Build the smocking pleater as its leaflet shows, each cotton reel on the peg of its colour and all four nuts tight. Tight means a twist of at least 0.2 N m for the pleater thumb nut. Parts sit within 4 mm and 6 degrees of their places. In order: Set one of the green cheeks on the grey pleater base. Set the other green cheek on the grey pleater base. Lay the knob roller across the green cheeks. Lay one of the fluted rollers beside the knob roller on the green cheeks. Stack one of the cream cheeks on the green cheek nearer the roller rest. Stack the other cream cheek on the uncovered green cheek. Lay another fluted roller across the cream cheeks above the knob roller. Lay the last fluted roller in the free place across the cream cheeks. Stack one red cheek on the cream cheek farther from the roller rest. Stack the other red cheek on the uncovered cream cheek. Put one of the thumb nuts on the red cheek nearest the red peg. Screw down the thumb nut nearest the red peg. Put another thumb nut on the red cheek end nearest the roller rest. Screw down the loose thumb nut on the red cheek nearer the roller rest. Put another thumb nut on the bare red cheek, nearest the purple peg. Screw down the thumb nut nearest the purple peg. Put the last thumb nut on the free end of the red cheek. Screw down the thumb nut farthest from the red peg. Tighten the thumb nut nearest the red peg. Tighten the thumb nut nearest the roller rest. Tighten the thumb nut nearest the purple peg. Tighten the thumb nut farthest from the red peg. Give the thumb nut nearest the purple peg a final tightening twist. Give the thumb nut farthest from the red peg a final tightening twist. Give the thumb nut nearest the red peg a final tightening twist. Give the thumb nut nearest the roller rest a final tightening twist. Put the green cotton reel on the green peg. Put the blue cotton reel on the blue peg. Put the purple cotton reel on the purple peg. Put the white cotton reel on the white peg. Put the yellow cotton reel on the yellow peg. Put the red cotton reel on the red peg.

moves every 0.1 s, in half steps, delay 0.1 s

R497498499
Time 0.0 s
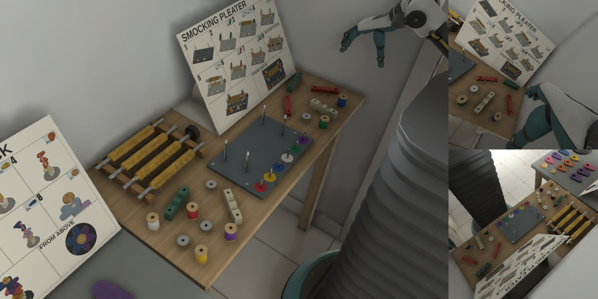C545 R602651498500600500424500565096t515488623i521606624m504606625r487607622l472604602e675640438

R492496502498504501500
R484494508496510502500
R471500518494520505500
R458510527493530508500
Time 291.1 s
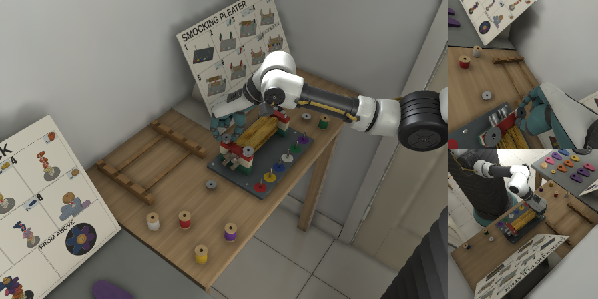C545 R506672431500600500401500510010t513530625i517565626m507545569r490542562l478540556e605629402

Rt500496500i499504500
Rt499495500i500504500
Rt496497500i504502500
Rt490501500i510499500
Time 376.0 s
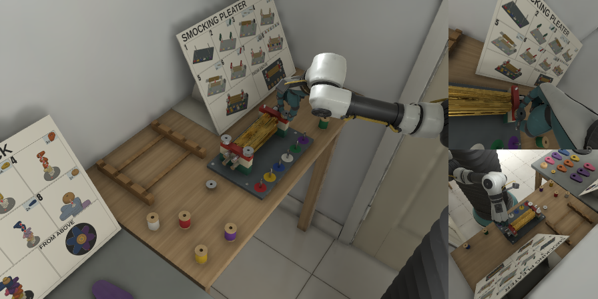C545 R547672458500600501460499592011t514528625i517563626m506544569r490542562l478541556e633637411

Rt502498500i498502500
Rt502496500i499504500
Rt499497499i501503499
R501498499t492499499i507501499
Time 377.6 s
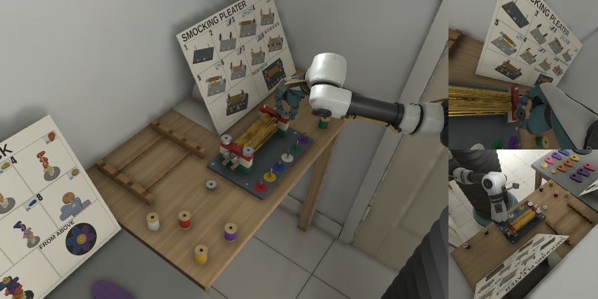C545 R547672458500600501460499592008t506530625i524561626m506544569r490542562l478541556e633636411

Rt512515495i495486495
R500496497t510517495
Rt508517495
Rt502499500i499501500
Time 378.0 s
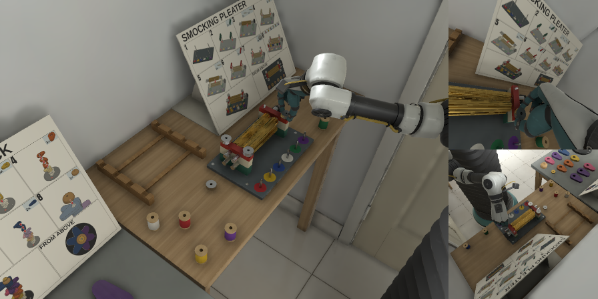C545 R547672458500600501460499592011t515528625i516563626m506544569r490542562l478541556e633637411

Rt501496500i499504500
Rt500496500i499504500
Rt495498499i504502499
Rt488501500i511499500
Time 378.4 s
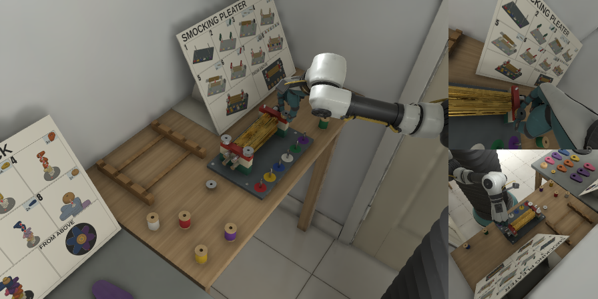C545 R546672457500600501460499592016t516524625i515567626m506544569r490542562l478541556e633637411

Rt484506500i515495500
Rt487507500i513493500
Rt496510499i504491499
Rt506512499i496488497
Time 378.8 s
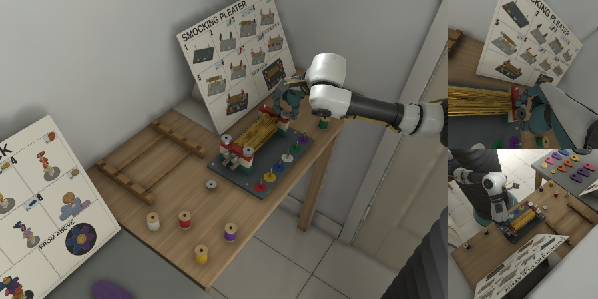C545 R546672457500600501460499592008t499529625i531562626m506544569r490542562l478541556e633637411

Rt511515498i491485495
Rt513510500i493489497
Rt513509499
Rt513510498i494489496
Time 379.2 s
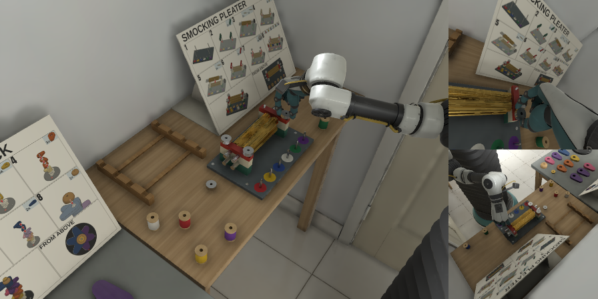C545 R546672457500600501460499592004t502532625i528558626m506544569r490542562l478541556e633637411

Rt513511497i494489495
Rt513512496i494488494
Rt513514495i494487494
Rt512515495i494487494
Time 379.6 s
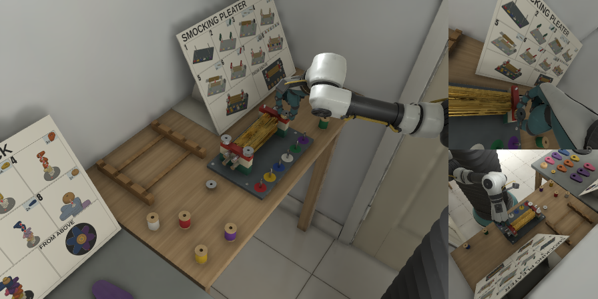C545 R547672458500600501460499592008t508529625i524561626m506544569r490542562l478541556e633636411

Rt511516495i495486495
Rt509517495
Rt503500500i498501500
Rt501497500i499503500
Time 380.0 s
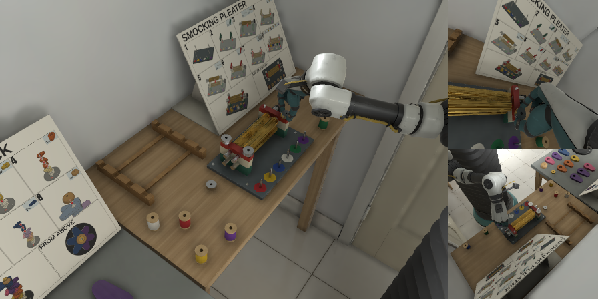C545 R547672458500600501460499592011t516528625i515563626m506544569r490542562l478541556e633637411

Rt501496500i499504500
Rt498497500i502503500
Rt491499500i508501500
Rt485504500i514496500
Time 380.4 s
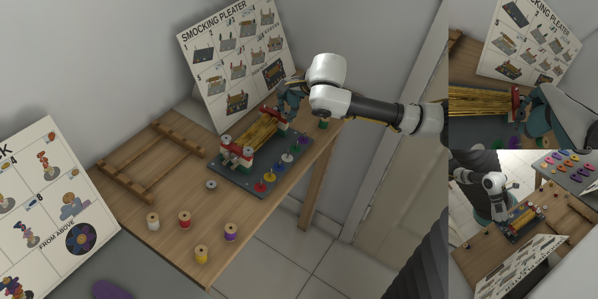C545 R546672457500600501460499592017t515524625i516568626m506544569r490542562l478541556e633637411

Rt484508500i514493500
Rt492509499i508492499
Rt502511499i499489498
Rt510514498i493486496
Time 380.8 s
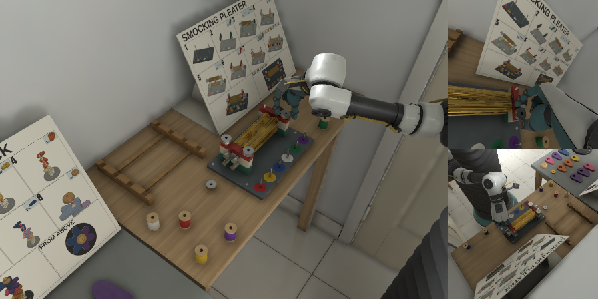C545 R546672457500600501460499592005t499532625i531560625m506544569r490542562l478541556e633637411

Rt512514498i492486495
Rt514509499i494489496
Ri494490496
Rt514510498i494489496
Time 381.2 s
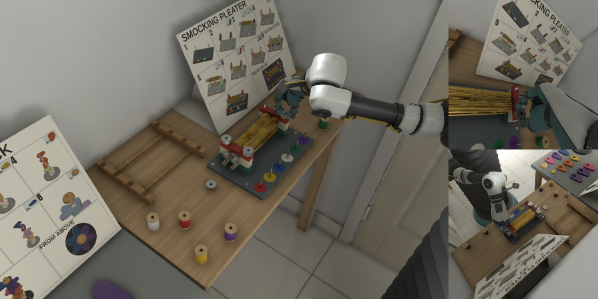C545 R547672457500600501460499592003t502533625i528558625m506544569r490542562l478541556e633637411

Rt513511497i493489495
R500498497t513513496i493488495
Rt513514495
Rt512515495i495486495
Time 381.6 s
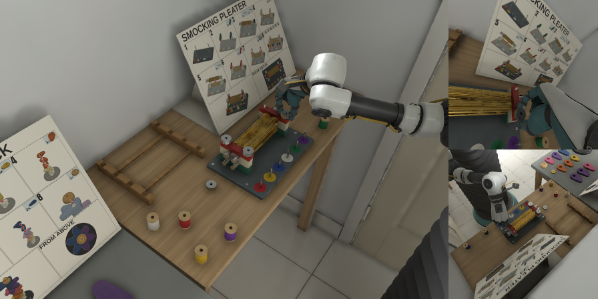C545 R547672458500600501460499592009t508529625i522562626m506544569r490542562l478541556e633637411

hold
Rt509517495
Rt502499500i498502500
Rt501496500i499505500
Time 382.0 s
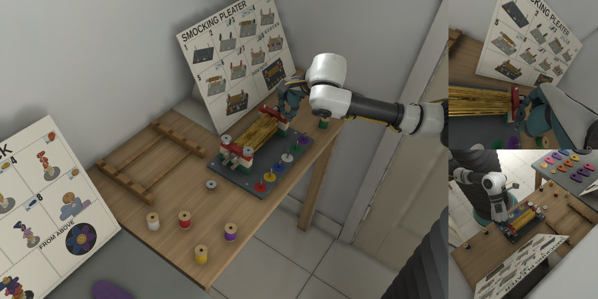C545 R547672458500600501460499592011t516527625i516563626m506544569r490542562l478541556e633637411

Rt499496499i501505499
Rt493498499i506502499
Rt487502500i512498500
Rt485506500i514494500
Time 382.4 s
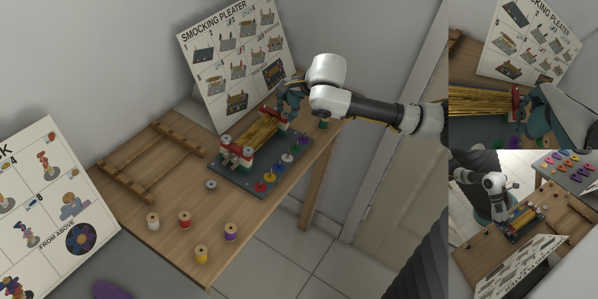C545 R546672457500600501460499592017t512524624i519568625m506544569r490542562l478541556e633637411

Rt489508500i510492500
Rt498510500i502491499
Rt507513499i495487497
Rt512515498i492485495
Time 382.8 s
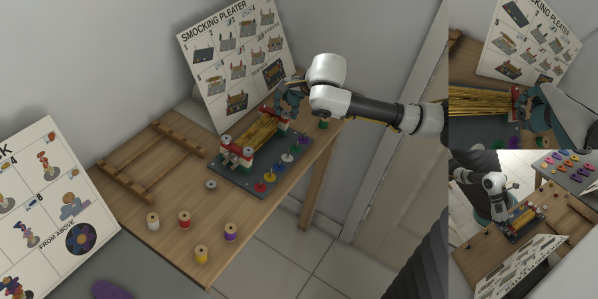C545 R547672457500600501460499592003t500533625i530558625m506544569r490542562l478541556e633637411

Rt513509499i493489496
hold
Rt513509499
Ri495489496
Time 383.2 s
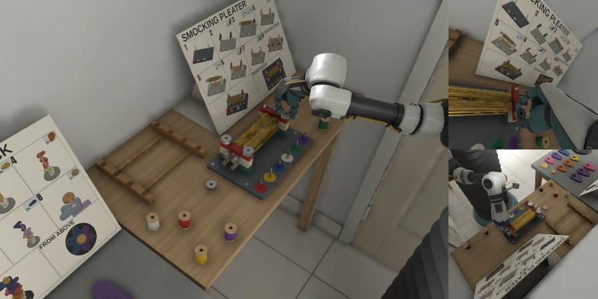C545 R547672458500600501460499592004t503532625i527558626m506544569r490542562l478541556e633637411

hold
hold
Rt511512498i496489496
hold
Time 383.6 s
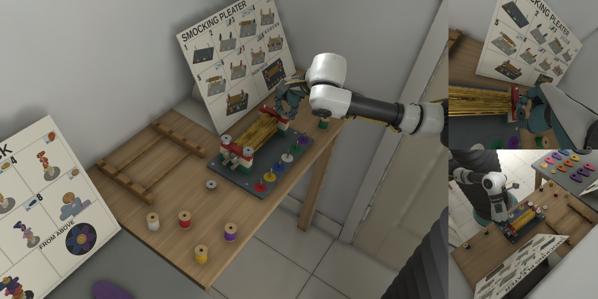C545 R547672458500600501460499592006t505531625i526559626m506544569r490542562l478541556e633637411

hold
Rt507514497i496487495
Rt502507498i499494497
Rt496499499i502502499
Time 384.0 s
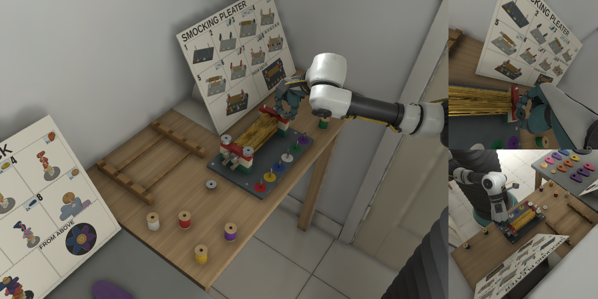C545 R547672458500600501460499592006t505531625i526560626m506544569r490542562l478541556e633637411

Rt496497500i502504500
Rt500496500i499505500
Rt507495500i494506500
Rt512495500i490505500
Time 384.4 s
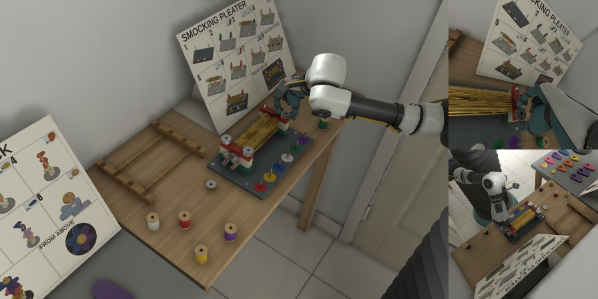C545 R546672457500600501460499592012t503528625i527564625m506544569r490542562l478541556e633637411

Rt511496500i490503500
Rt499501500i500500501m500500501
Rt502500500i497501500m500499504r500499503l500500502
Rm500499505r500498504
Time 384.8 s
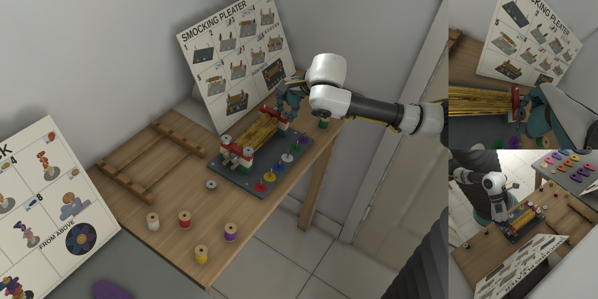C545 R547672457500600501460499592017t511524625i519568626m506544570r490542562l478541556e633637411

Rt504497499i497504499
Ri499504500r500500502l500500501
Ri499503500
Rt500499500
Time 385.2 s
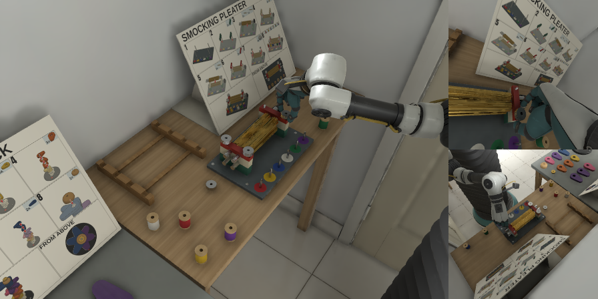C545 R547672457500600501460499592021t515522624i515572625m506543575r490540566l478541558e633637411

Rl501499501
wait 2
R500480497t500499500i500501500l500499501
R497464494500498500500
R482454481500488500500
R464460463500478500500
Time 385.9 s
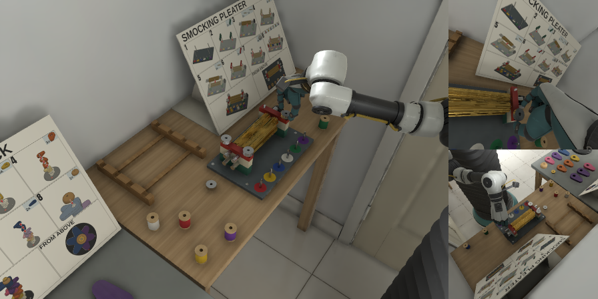C545 R546669457500600501460499592022t515521624i515573625m506543575r490540566l478539560e633636411

R443468441500466500500
R430478426500456500500
R424486420500452500500
R423490421500452500500
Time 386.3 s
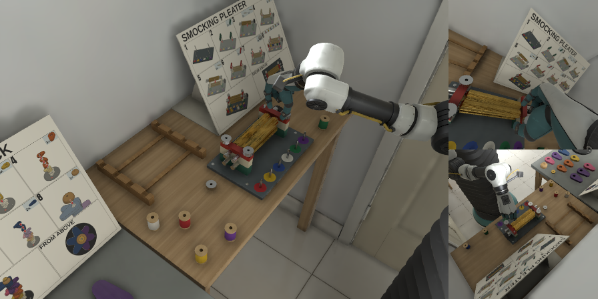C545 R536663447500600501441499581022t515521624i515573625m506543575r490540566l478539560e625637405

R424494423499452501500
R423496421499450501500
R424500423500450500500
R423504421500452500500
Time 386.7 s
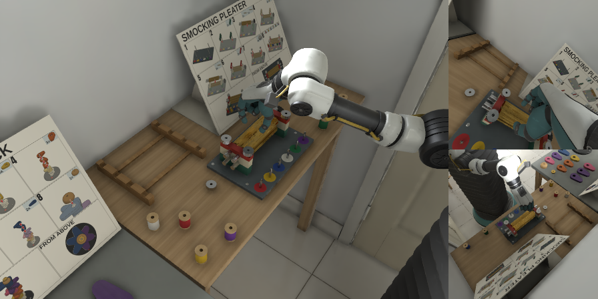C545 R521662432500600500418500557022t515521624i515573625m506543575r490540566l478539560e615636396

R426516421499452501500
R429528424499454501500
R438544434499460501500
R451554447500468500500
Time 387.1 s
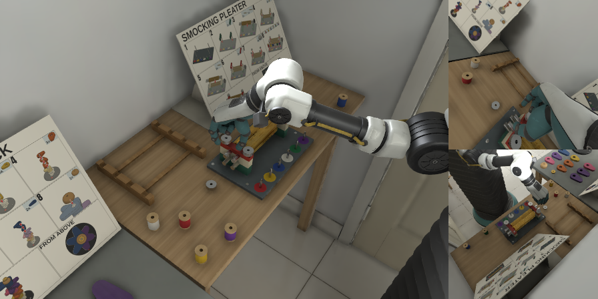C545 R506666417500600500404500527022t515521624i515573625m506543575r490540566l478539560e604631388

R471556467501480501500
R486548483501490501500
R497532494
R500518497499500501500
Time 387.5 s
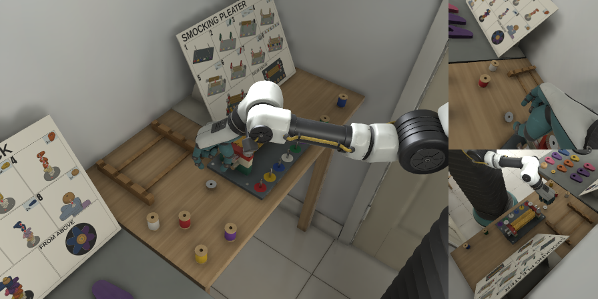C545 R498677410501600500401501511022t515521624i515573625m506543575r490540566l478539560e598628386

R501506499
hold
hold
hold
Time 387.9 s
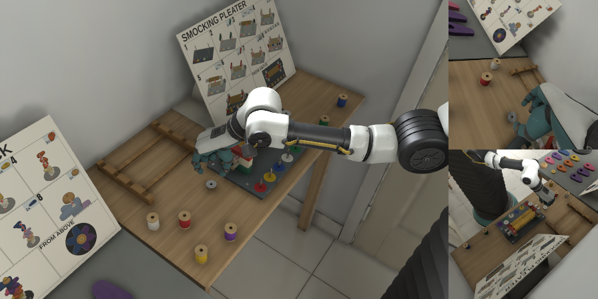C545 R498680409500600500401500511022t515521624i515573625m506543575r490540566l478539560e598627386

hold
R504496499
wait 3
R501496499
hold
hold
R501510499
R501526499
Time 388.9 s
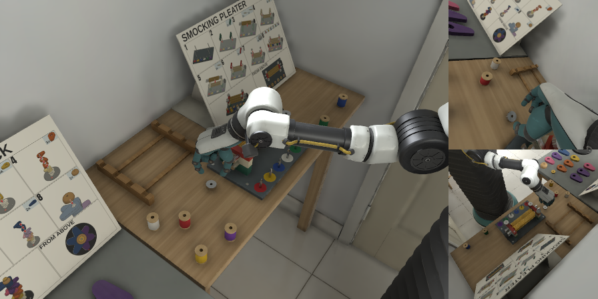C545 R498680410500600500401500511022t515521624i515573625m506543575r490540566l478539560e599628386

R501542499
R501548499
R503542500
R501528499
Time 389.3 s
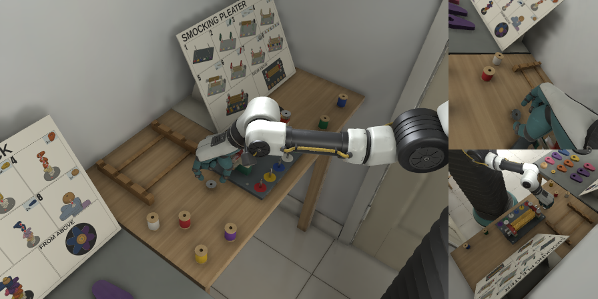C545 R498687410500600500401500511022t515521624i515573625m506543575r490540566l478539560e598627386

R501510499
hold
hold
Rt500504500i500495500
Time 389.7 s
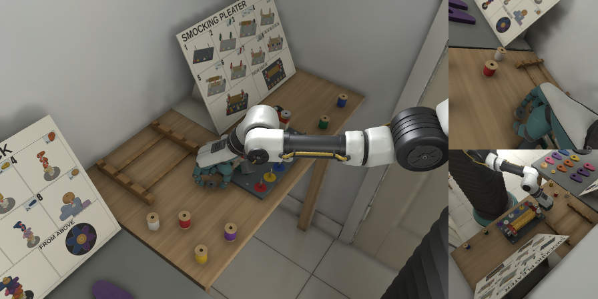C545 R498692410500600500401500511022t515521624i515573625m506543575r490540566l478539560e597626386

hold
Rt500504500i500495500
Rt500503500i500494500
Rt500503500
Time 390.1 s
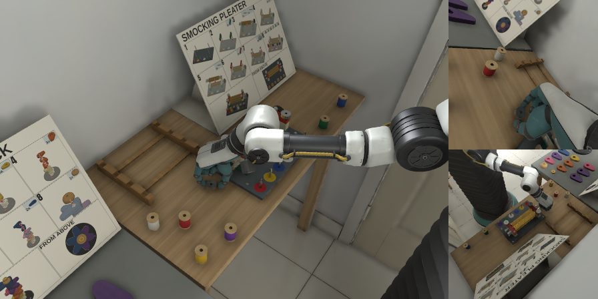C545 R498692410500600500401500511016t515525624i515568626m506543575r490540566l478539560e597626386

Rt500503500i500494500
Rt500501500i500499499
Rt501505499i501493498m500500499r500500499l501500499
Rt501512497i502487496m500500497r500500497l501500497
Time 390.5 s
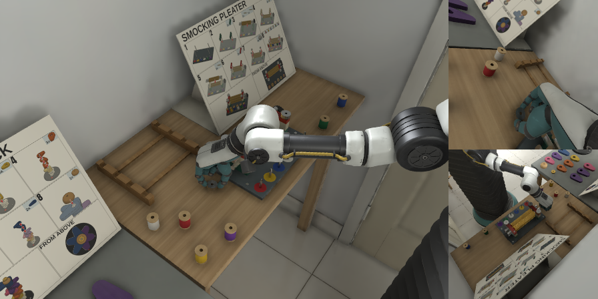C545 R498692410500600500401500511013t515526624i515565625m506543575r490540566l478539560e597626386

Rt502517495i503483495
Rm500500497r500500497l501500497
Rt501517495i502484495m500500497r500500497l501501497
Rm500500497r500500497
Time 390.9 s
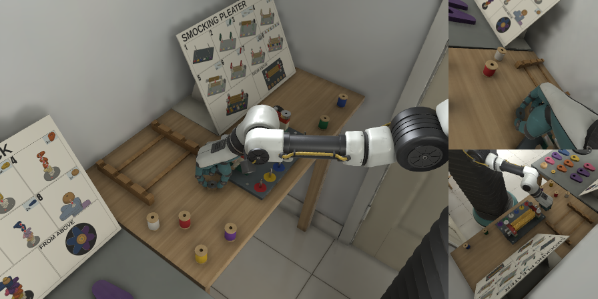C545 R498692410500600500401500511011t515528624i516563625m507543571r490540563l479539556e597626386

Rm500500497r500500497l500500498
Rt502516496m500500497r500500497l500500498
hold
R501486499m500500497r500501497l500501498
